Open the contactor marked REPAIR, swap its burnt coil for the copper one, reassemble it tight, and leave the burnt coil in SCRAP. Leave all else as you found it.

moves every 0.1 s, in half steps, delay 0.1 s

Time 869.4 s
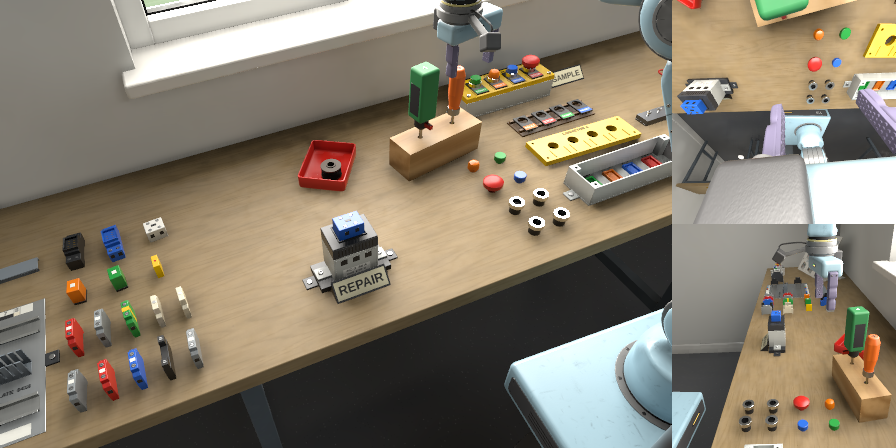C546 R542618452501600499584499554072e594566390

hold
hold
hold
hold
hold
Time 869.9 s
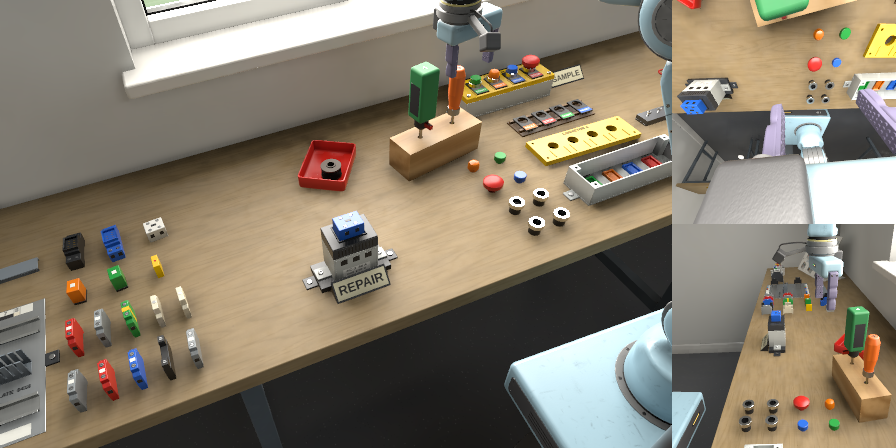C546 R542618452502600499584499554072e594566390

done
